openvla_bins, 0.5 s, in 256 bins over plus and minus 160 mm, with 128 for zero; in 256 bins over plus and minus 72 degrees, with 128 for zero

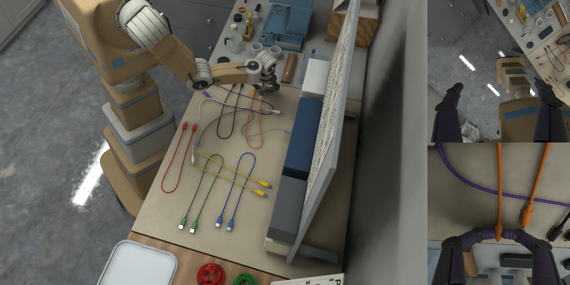R 218 -227 1577, 11 30 95, -96 -20 18, 5, tips 0 -12 128, 0 10 129. L -190 -826 1334, 3 57 82, 57 66 -48, 126, tips 0 75 146, 0 -74 147. Base. Camera 1177, -3 -57 -82

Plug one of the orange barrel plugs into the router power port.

136 122 60 125 151 166 0 128 124 130 128 133 132 128 128 128 128 128 128 255 128 128 128 128 128 128 128 128 128
